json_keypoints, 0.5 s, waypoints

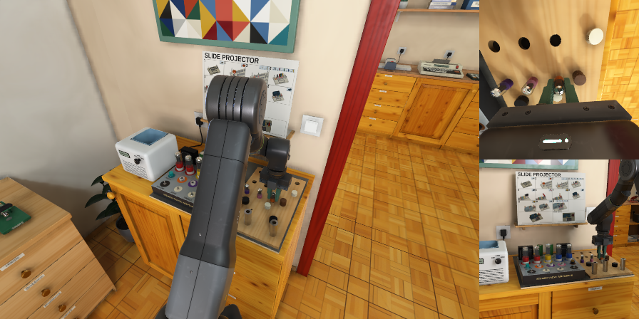R 456 -403 50, 1 0 -100, -76 -65 0, 20. Base. Camera -87 -36 689, 75 -31 -58, -38 -92 0
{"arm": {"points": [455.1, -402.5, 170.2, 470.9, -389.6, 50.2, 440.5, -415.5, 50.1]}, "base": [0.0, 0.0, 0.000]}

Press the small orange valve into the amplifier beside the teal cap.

{"arm": {"points": [468.8, -385.4, 279.5, 476.6, -378.8, 159.5, 461.4, -391.8, 159.5]}}
